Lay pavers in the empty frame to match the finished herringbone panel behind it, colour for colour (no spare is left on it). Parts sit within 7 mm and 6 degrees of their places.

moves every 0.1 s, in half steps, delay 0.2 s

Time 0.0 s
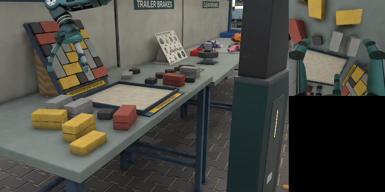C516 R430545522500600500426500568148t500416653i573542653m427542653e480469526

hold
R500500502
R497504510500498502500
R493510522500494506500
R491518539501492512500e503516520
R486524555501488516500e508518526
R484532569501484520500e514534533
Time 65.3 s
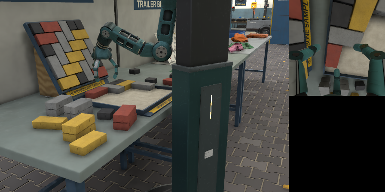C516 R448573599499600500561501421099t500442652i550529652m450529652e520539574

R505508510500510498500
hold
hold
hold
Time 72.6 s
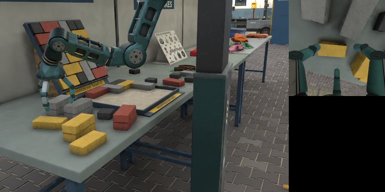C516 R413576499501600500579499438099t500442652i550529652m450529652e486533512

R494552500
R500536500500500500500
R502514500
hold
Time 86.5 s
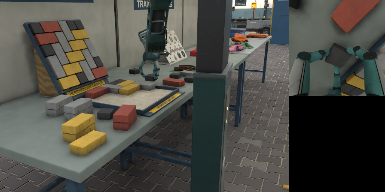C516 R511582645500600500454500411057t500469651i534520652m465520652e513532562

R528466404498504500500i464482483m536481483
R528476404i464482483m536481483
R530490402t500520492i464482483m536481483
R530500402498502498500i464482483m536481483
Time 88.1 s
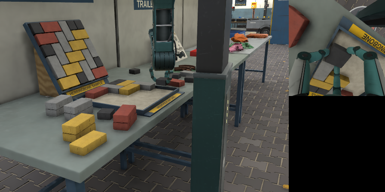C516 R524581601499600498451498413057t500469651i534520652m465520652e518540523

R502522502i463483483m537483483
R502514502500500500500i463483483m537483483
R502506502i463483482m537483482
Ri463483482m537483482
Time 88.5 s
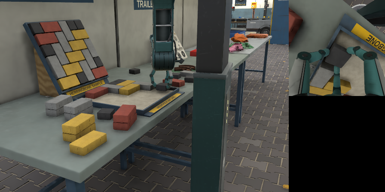C516 R524587602498600496451496413057t500469651i534520652m465520652e518540523

Ri463484482m537483482
Ri463484482m537483483
R500500500t500515495i471487489m529487489
R500502500t500505499i490495498m511495498
Rt500499500i501500500m499500500
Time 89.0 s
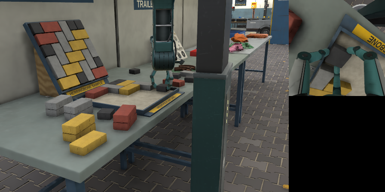C516 R524588602498600496451496413057t500469651i534520652m465520652e518540523

Rt500499500
R500502502500500504500t500498500i501501500m499501500
R505498508507500514500t500497500i501501500m499501500
R509494513511500521500t500490501i504502500m496502500
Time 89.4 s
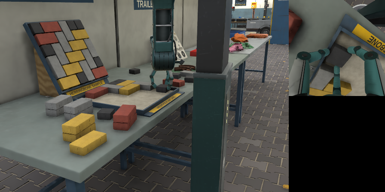C516 R524588602498600497451496413061t500469651i537521653m463522653e518540523

R511490517514500525500t500484501i509505499m491505499
R509488521514500523500t500483501i510506499m491505500
R497492522509500515500i506503500m494503500
R485498521m499501500
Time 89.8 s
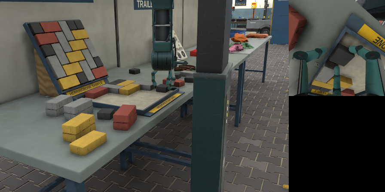C516 R526586606482598506452496413082t500453652i544525652m456525652e518540523

R475500518
R475500516
R477500514i498499500
R483500509
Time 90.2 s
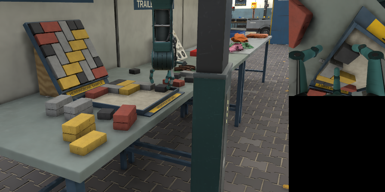C516 R522586609479598507452496412089t500448652i547527653m455526652e518540525

R488500507i497498499
R494500504
R496500502
Ri498499500
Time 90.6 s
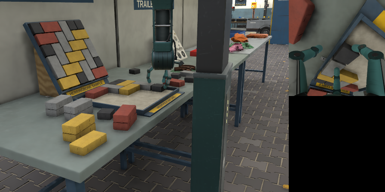C516 R519586611479598507452496412088t500448652i546526652m455526652e518540527

hold
hold
R504494498
R508488495
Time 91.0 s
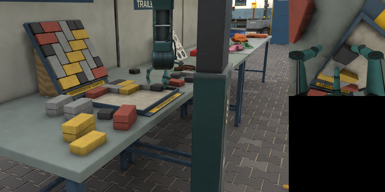C516 R519586611479598507452496412088t500448652i545526652m455526652e518540527

R506480496
R506474500i501500500
R517468517498504498500
R534470534498508496500
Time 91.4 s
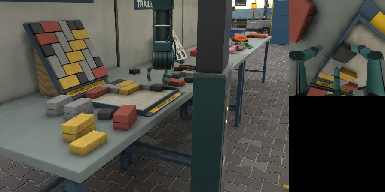C516 R520582610479598507452496412087t500448652i544526652m455526652e518540527

R554482555496512494500
R567494568493516492500
R573500573493518490500
R575504573493516490500
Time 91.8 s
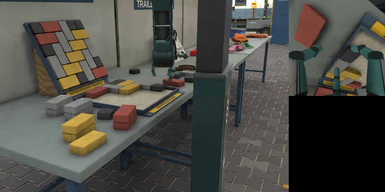C516 R530578620483598506445495417087t500448652i545526652m455526652e520539540

R575504573495516490500
R575504573495518488500
R573504573495518488500
R573504573497518488500
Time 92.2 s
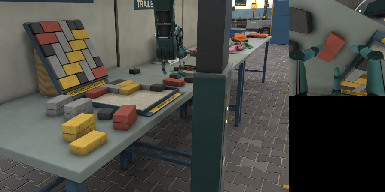C516 R546579635490599503435495424087t500448652i545526652m455526652e525534557

R575508573497518490500
R571514570497516490500
R556520554499512492500
R537526538500508494500
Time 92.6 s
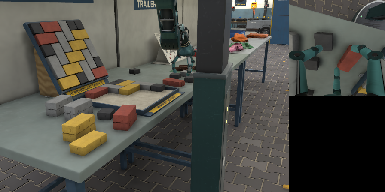C516 R561581650497600500426498433087t500448652i545526652m455526652e532523575

R517520517
R504506506502502498500
hold
R498500498
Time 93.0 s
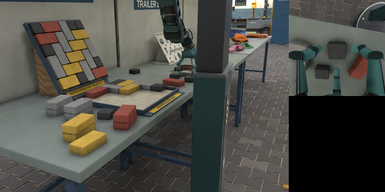C516 R566584655499600500423499436087t500448652i545526652m455526652e534517581

hold
hold
R500522500t500506500i495497500m505497500
R498540498t500511500i490494500m510494500
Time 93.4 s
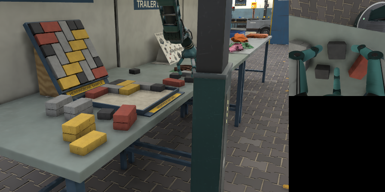C516 R566584655500600500423500436087t500448652i545526652m455526652e534518581

R498534498t500512500i489494500m510494500
Rt500512500i490494500m510494500
R500502500t500499500i490494500m510494500
Ri501500500m510494500
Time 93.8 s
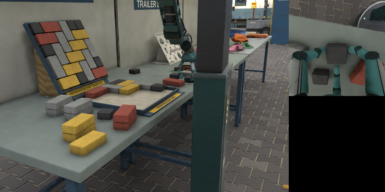C516 R566590655500600500423500436066t500459652i536521652m465520652e534516582

Rt500502500i499499500m501500500
Rt500516497i488493496m510494496
Rt500526493i474485490m521488490
Rt500531489i465480483m530483483
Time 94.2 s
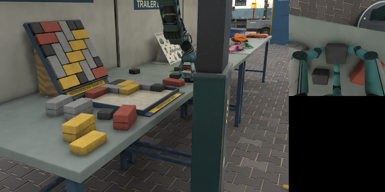C516 R566590655500600500423500436061t500458653i536520653m471517652e534516582

Rm528484485
R500498500i466480484
R500492500m526485486
R500484500i466480484
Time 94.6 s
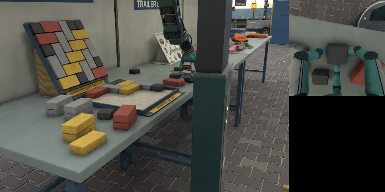C516 R566590655500600500423500436057t500460652i535520652m474515651e534517582

R500480500
R498478498
R483466489500496500500
R465454478500490500500
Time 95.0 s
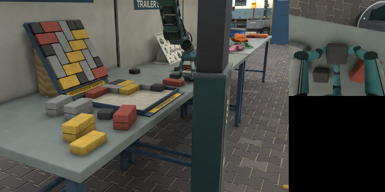C516 R566587655500600500423500436057t500460652i535520652m474515651e534518581

R439454460500482500500
R418462447500476500500
R406476440498472500500i467479484
R402488438498470500500i467479484
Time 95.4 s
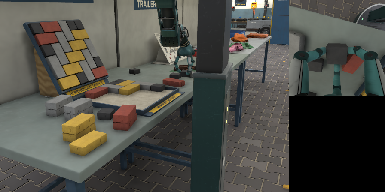C516 R555579648500600501431500428057t500460652i535520652m474515651e528527570

R402496438498470500500i467479484
R402498438500472500500i467479484
R404494438500472500500i467479484
R404492438500472502500i467479484
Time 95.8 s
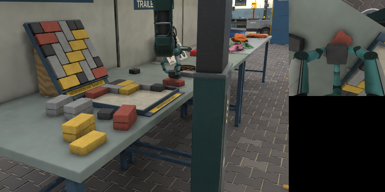C516 R535577635501600500447501415057t500460652i535520652m474515651e520534556

R404492438498472502500i467479484m525484487
R402494438498470502500i467479484m525484487
R402496440500470500500i467479484m525484487
R402498438500472500500i467479484m525484487
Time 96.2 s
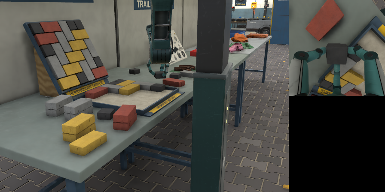C516 R515576622500600500465500406057t500460652i535520652m474515651e516538543

R404500438498472502500i467478484m525484487
R404500438498472502500i467478484m525484487
R404498438500472502500i467478484m525484487
R402498438500472500500i467478484m525484487
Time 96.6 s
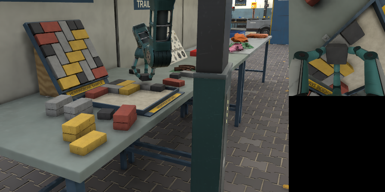C516 R495576609500600500485500401057t500460652i535520652m474515651e515540534

R402500438498470500500i467478484m525484487
R402500440498472502500i467478484m525484487
R402498440498472502500i467478484m525484487
R404498438500472502500i467478484m525484487
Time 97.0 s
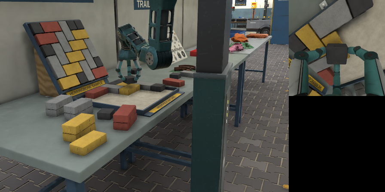C516 R475576597501600500506500400057t500460652i535520652m474515651e514540530

R402498438500472502500i467478484m525484487
R402498438498472502500i467478484m525484487
R402496440498472500500i467478484m525484487
R402496440498470500500i468478484m525484487
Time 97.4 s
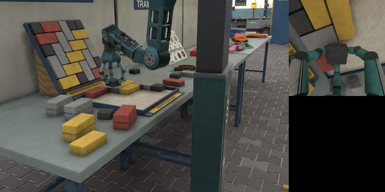C516 R455575584500600500525500403057t500460652i535520652m474515651e510540531

R402498438500470502500i468478484m524484487
R408502440500472502500i468477483m524484487
R427512453500478502500i468477483m524484487
R450518469498486502500i468477483m524484487
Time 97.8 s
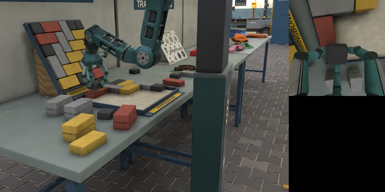C516 R435576571501600501545500411057t500460652i535520652m474515651e501538532

R477514483i468477484m524484487
R494504494498498500500i468477484m524484488
R500500500i468477484m524484488
Ri468477484m524484488
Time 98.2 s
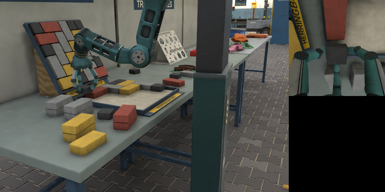C516 R428578567500600500550500414057t500460652i535520652m474515651e498538532

R500502502500500502500i468477484m524484488
R502516502500498502500i468477484m524484488
R504532502500496502500i468477484m524484488
R504538500i468477484m524484488
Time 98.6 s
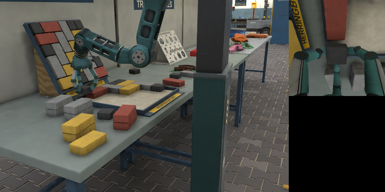C516 R428580567500600500551500414057t500460652i534520652m474515651e498538532

R500532500i468477484m524484488
R496522502500500502500i468477484m524483488
R494514502i468477484m524483488
R496506502i468476484m524483488
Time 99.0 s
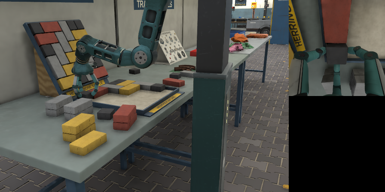C516 R428587567499600499552500415057t500460652i535520652m474515651e500538531

Ri468476484m524483488
R500498502500500500500i468476484m524483487
Ri468476484m524483487
R500500500t500523493i475482490m518487492
R500502500t500508498i491493498m507495498
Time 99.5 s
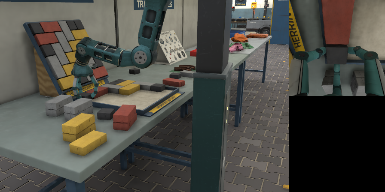C516 R428588568499600499552500415057t500460652i535520652m474515651e500538531

Rt500499500i501500500m499500500
R500502500t500499500
Rt500498500i501501500m499501500
R500498500t500498500i501500500m498501500
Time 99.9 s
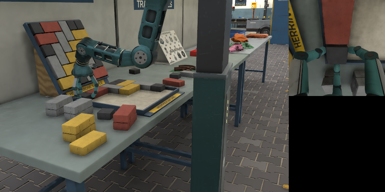C516 R428588568498600500552500415061t500458652i537521652m472516652e500538531

R500494500t500494500i504502500m493504500
R500482500t500488500i510506499m484509500
R500472500t500485501i514508500m481511501
R500462500t500490500i510506500
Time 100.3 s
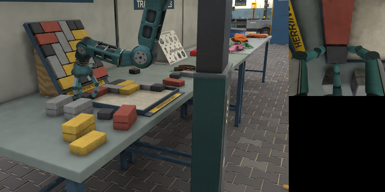C516 R428586568498600499552500415072t500452652i541523652m466520652e500538531

R498456498i504503500m491505500
R491456487500492500500
R484460471500482500500
R477472455500470498500
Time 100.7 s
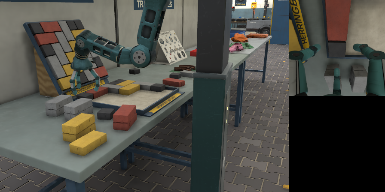C516 R427578567498600499554500416098t500443652i550529652m451528652e498538532

R470484444500464498500
R468492438500462500500
R466496438500462500500
R466498438500462500500
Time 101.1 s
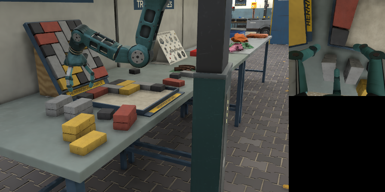C516 R422574556499600500572500430098t500443652i550529652m451529652e496537530

R468500438500462500500
R468502438500462500500
R470506440500464500500
R475514452500470500500
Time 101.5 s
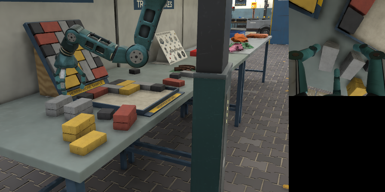C516 R415574544500600500588500452098t500443652i550529652m450529652e493536528

R482520467500478500500
R491516483
hold
hold
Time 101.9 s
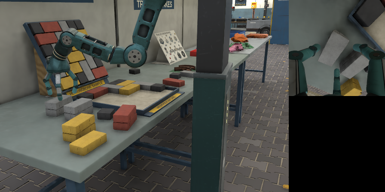C516 R411577536500600501594500467098t500443652i550529652m450529652e491536526

hold
R498522500t500504500i497498500m503498500
R498542500498502500500t500509500i492496500m508496500
R500536500t500512500i489494500m511494500
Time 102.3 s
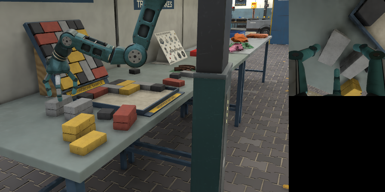C516 R411578536500600500594500467097t500443652i549528652m451528652e492536526

Rt500512500i489494500m511494500
Rt500498500i490494500m510494500
Rt500504499i495497499m505497499
Rt500516497i482490496m518490496
